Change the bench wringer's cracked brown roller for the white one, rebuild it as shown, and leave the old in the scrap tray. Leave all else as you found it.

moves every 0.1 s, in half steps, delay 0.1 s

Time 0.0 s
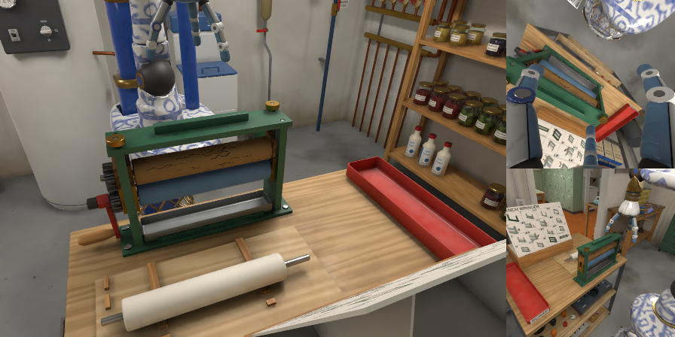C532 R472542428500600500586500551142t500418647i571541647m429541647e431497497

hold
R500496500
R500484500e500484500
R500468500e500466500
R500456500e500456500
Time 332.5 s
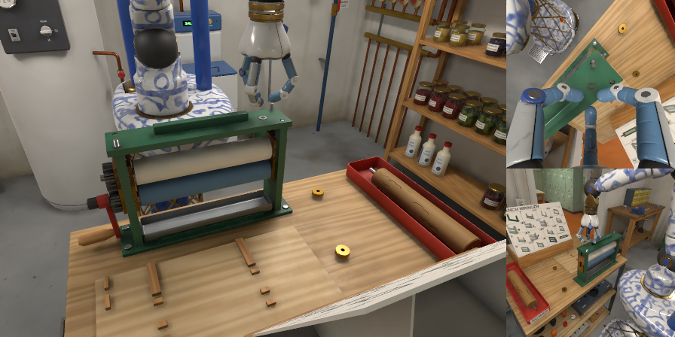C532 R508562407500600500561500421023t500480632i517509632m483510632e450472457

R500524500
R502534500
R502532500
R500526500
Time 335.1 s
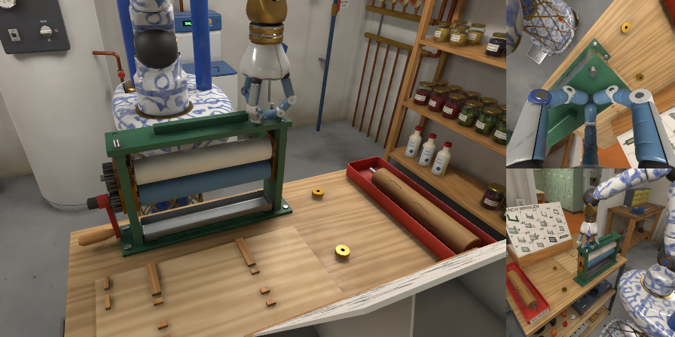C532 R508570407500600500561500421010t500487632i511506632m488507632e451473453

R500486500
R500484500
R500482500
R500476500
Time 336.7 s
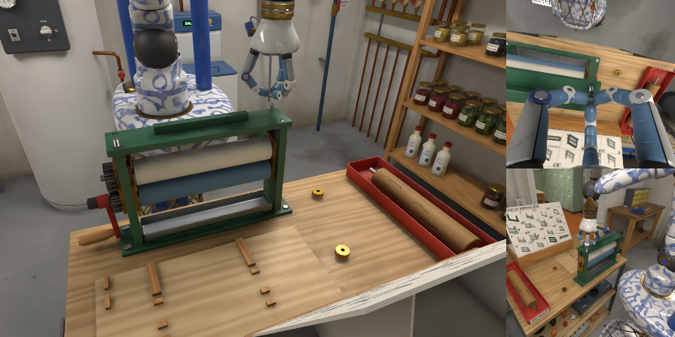C532 R513562417500600500600500505010t500487632i511506632m489507632e449471458

R500500500
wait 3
R500502500
R502508500
R502514499
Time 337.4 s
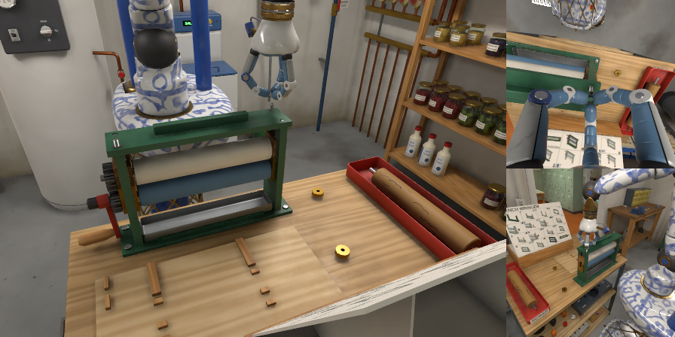C532 R513563417500600500600500505010t500487632i511506632m489507632e449471458

R502518499
R502518500
R502514500
R500510500
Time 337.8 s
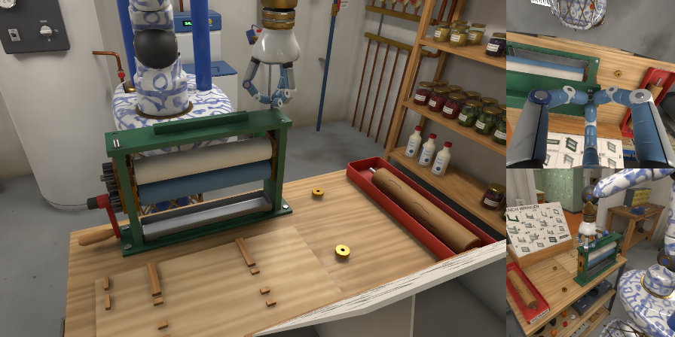C532 R514567417500600500600500505010t500487632i511506632m489507632e450472456

hold
R500506498
hold
hold
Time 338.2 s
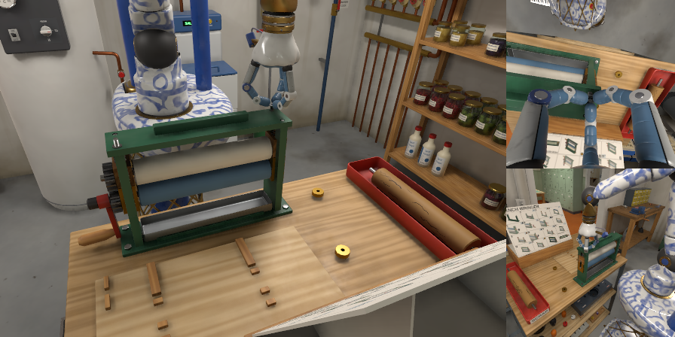C532 R514568417500600500600500505010t500487631i511506632m489506632e450472455

hold
R500506500
R500510500
R500512498t500502500m504497498
R500510498
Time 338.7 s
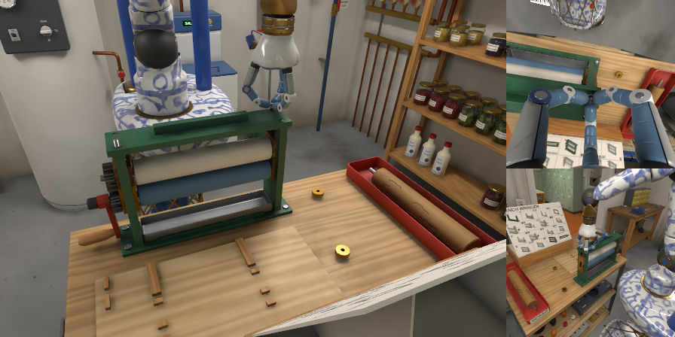C532 R514569417500600500600500505010t500487631i511506632m489506632e450472454

R500506500
R500502500
hold
hold
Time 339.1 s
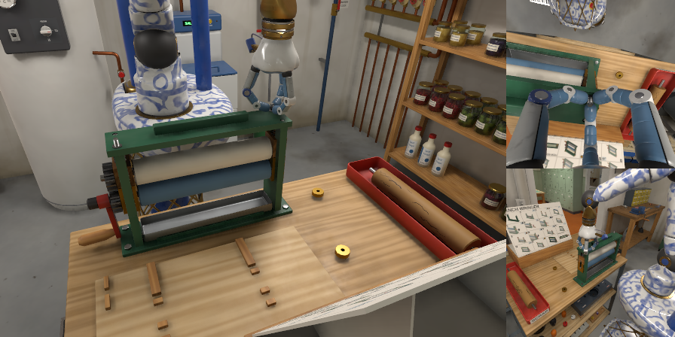C532 R514570417500600500600500505010t500487633i511506632m489506632e450472454

Rt500501499i498499499m502499499
Rt500500499i499500500m501500500
Rt500499500i501501500m499501500
Rt500498500i502501500m498501500
Rt500497500i503501500m497502500
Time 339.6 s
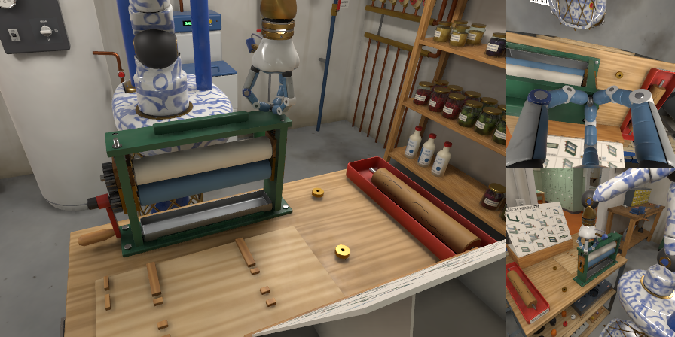C532 R514570417500600500600500505010t500486632i511506632m489506632e450472454

Rt500496500i503502500m497502500
Rt500492500i507504500m492504500
Rt500487500i512507500m488507500
Rt500487502i511507501m488507501
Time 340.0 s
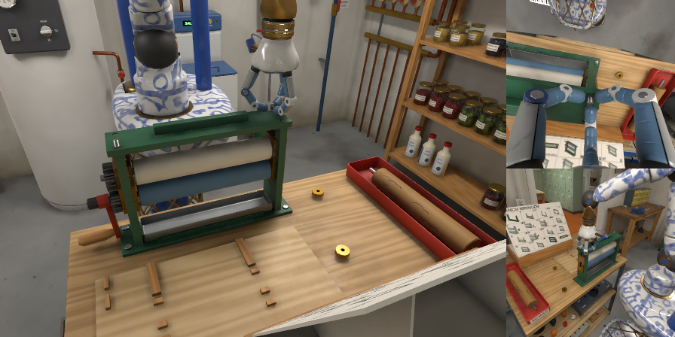C532 R514570417500600500600500505023t500479632i517509632m483509632e450472454

Rt500492501i508505501
Rt500495501
Rm497502500
hold
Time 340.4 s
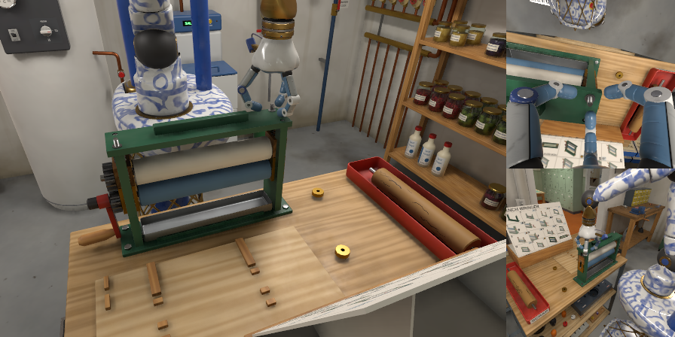C532 R514570417500600500600500505044t500469633i526515633m474515632e450472454

hold
R500486500t500499500m499501501
R500460500
R514446501500490500500t500501500
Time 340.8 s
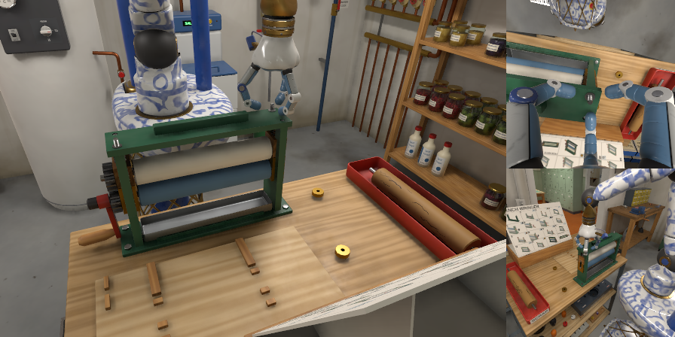C532 R514566417500600500600500505047t500468633i527515633m472516633e450472456

R540448506500474500500m501499500
R570464509500464500500
R593484515500460500500
R603508517500456500500
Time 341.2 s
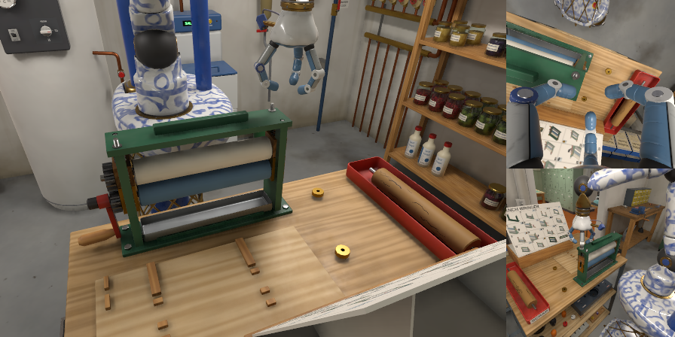C532 R524558419500600500597500525046t500469633i527515633m473516633e452473453

R601528515500452500500
R580554511500450498500
R548584508500450498500
R519602505499454498500
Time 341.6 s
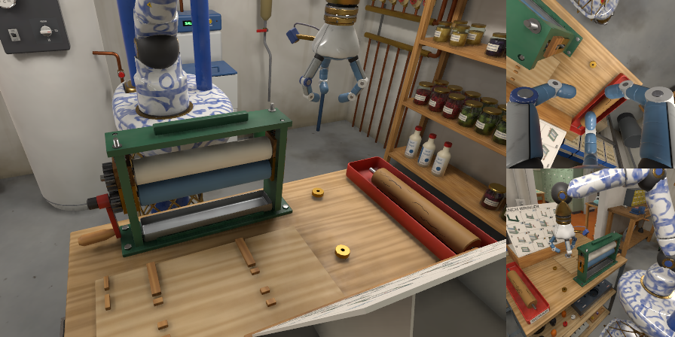C532 R543567422499600500582500557046t500469633i527515633m473516633e465482439

R506610501499462498500
R500610502500474498500e520538460
R498610500500488498500
R496610499
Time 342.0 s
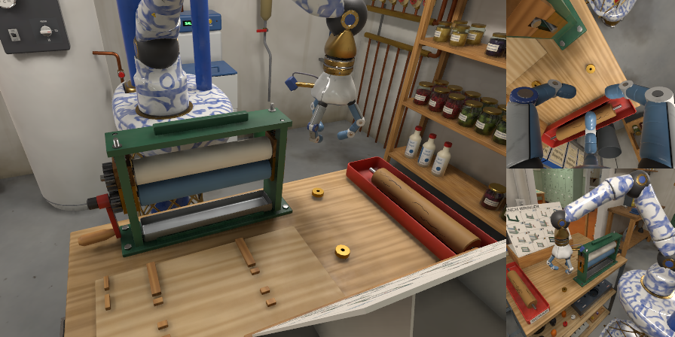C532 R545590422499600501565500576046t500469633i527515633m473515633e472490430

R498608501
R498606501498500500500
R498600500
R498578500
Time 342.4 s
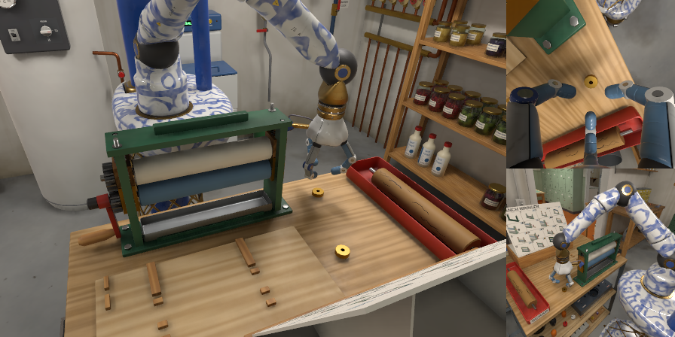C532 R545614422499600500565500576046t500469633i527515633m473515633e479500425

R498548500
R498522501
hold
R500502500
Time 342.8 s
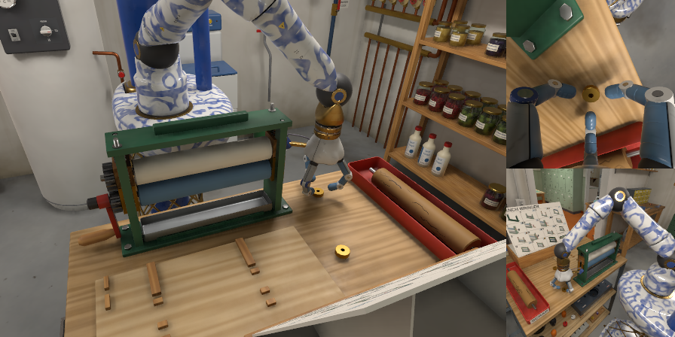C532 R545623422500600500565500576046t500469633i527515633m473515633e484506423

hold
hold
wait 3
R502510500t500504500i495497500m505497500
R504522499
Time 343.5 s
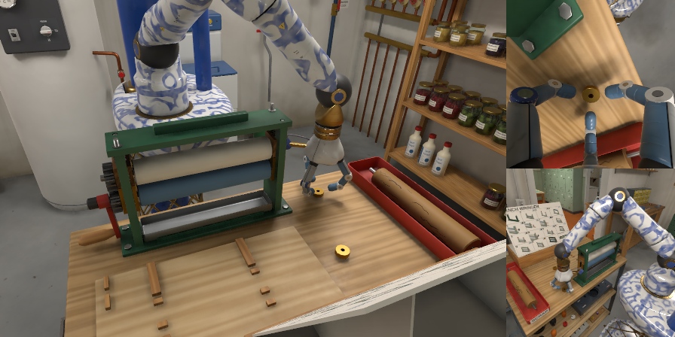C532 R545623422500600500565500576046t500469633i527515633m473515633e484506423

R502526499m505497500
R500520500t500505500i495497500m505497500
R500512502t500505500i495497500m505497500
Rt500505500i495497500m505497500
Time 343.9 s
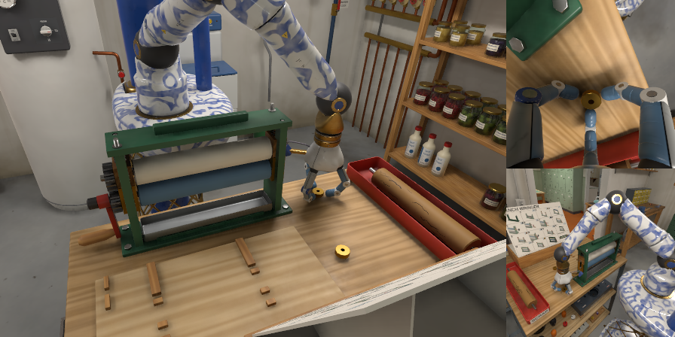C532 R545628422500600500565500576032t500475633i521512633m480512633e487509422

Rt500504500i495497500m505497500
Rt500503500i500500499m500500499
Rt500501498i496498497m505498497
Rt500506495i489494492m511494492
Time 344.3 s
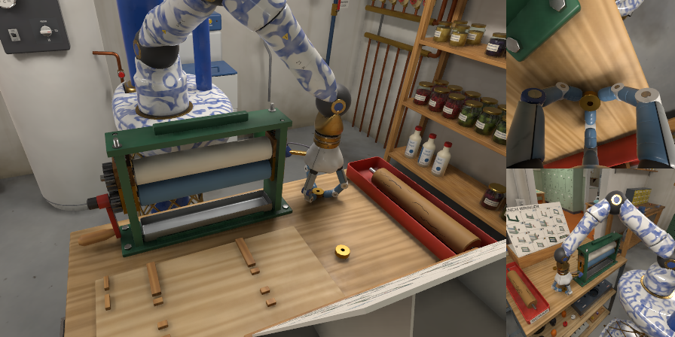C532 R545629422500600500565500576026t500478634i518510634m482510634e487509422

Rt500511493i483490488m517490488
Rt500512493i482490488m517490488
Rt500511493i484491489m517491488
hold
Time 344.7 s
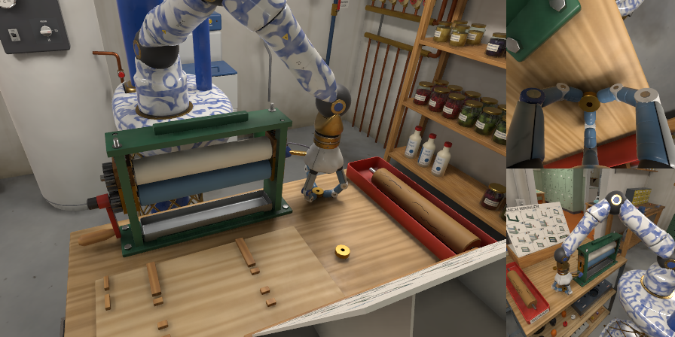C532 R545629422500600500565500576023t500479632i516509631m483508632e487509422

hold
R500490500
R500478500
R500452500
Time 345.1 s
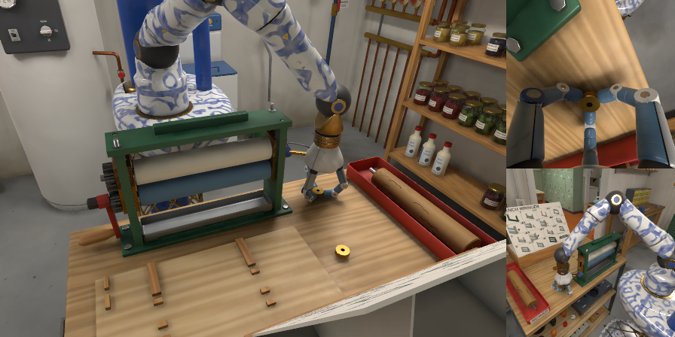C532 R545628422500600500565500576023t500479631i516509631m483508632e486509422

R500426500
R500406502
R500398500e460454513
R500396500
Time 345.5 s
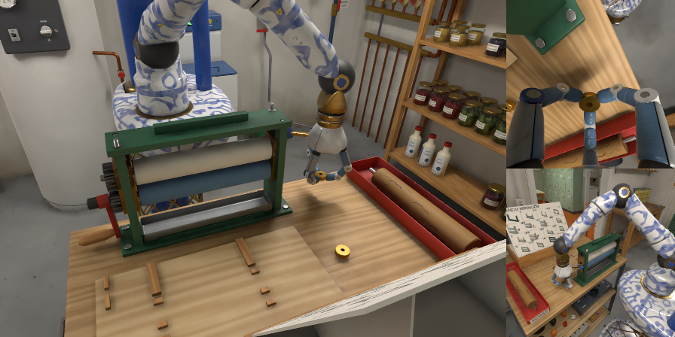C532 R545613422500600500565500576023t500479631i516509631m483508632e481501425

R500396500502498500500
R500394500502494500500
R500394500502488500500
R500394500501464502500
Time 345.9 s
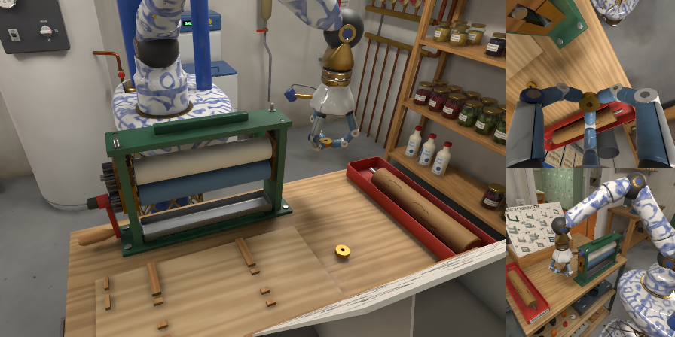C532 R545587422501600500563500578023t500479631i516509631m483508632e471489431

R500394500501440502500
R486400497502424500500
R468408494502416500500e452484503
R439428489500416502500i485490489m518493488e435480503
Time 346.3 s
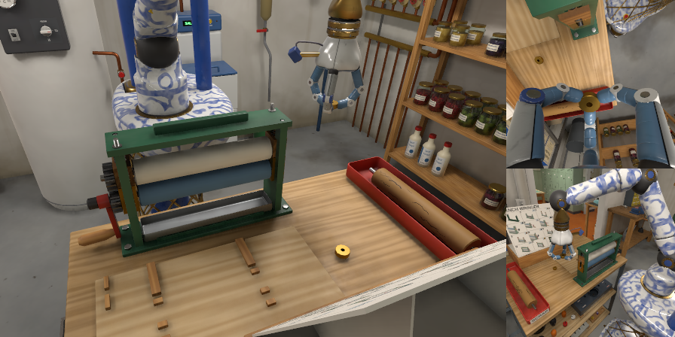C532 R544568422500600500529500596023t500479631i516509631m483508632e465486432

R415454487501416502500
R401474486501420502500
R399488483501426502500
R413506485501434502500
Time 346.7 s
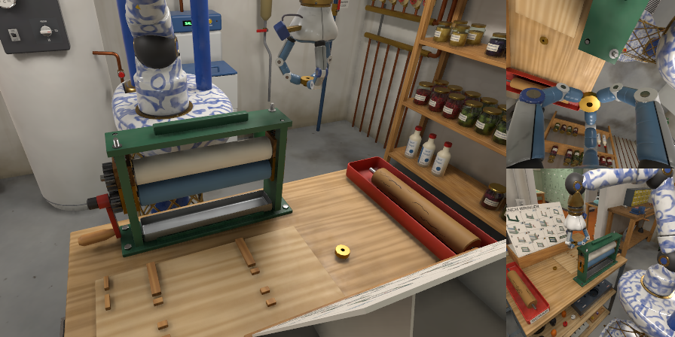C532 R525556419501600499461501592023t500479631i517509631m484509632e443479436

R435520488502442500500
R465524493501464502500
R488520499501488502500
R500512500
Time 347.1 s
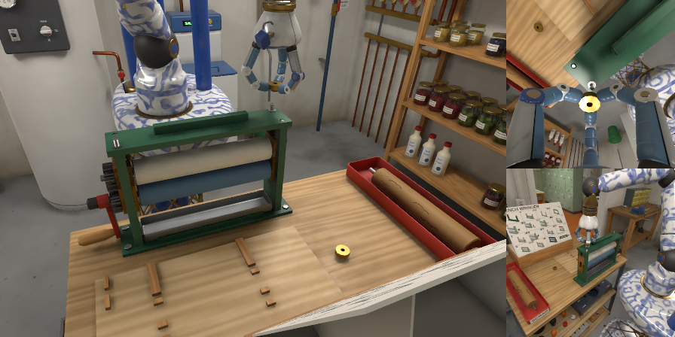C532 R513560417500600500432500574023t500479631i517508631m484509632e436480434

Ri484491489m516491488
hold
hold
hold
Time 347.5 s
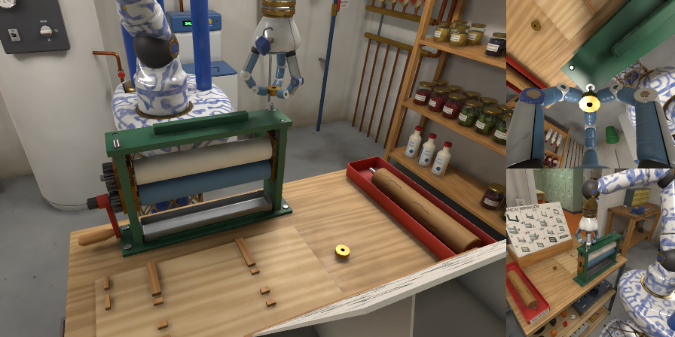C532 R513561417500600500432500574023t500479631i517509631m484509631e436481434

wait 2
R500502502
R500506502
R500510502498500500500
R500514502496500499500
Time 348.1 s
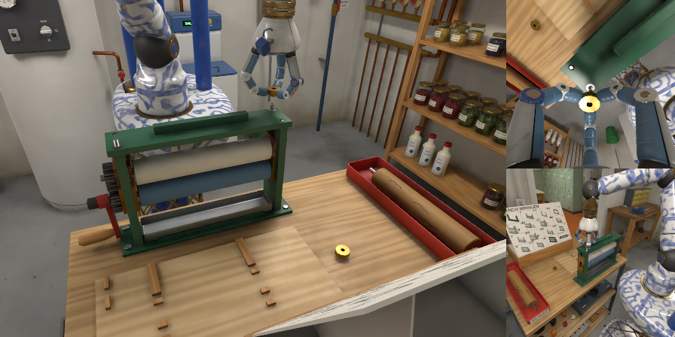C532 R513562417500600500433500574023t500479631i517509631m484509631e436481434

R499518504
R499518504499500498500
R500516502
R500510500498500500500
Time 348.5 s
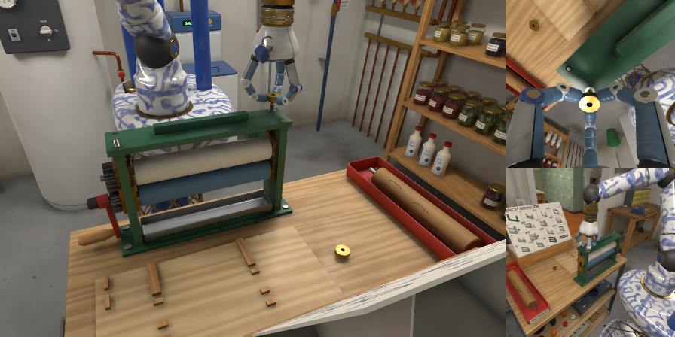C532 R513565417501600498433502574023t500479631i517509631m484509631e436480434

R500508500
hold
hold
R500500500
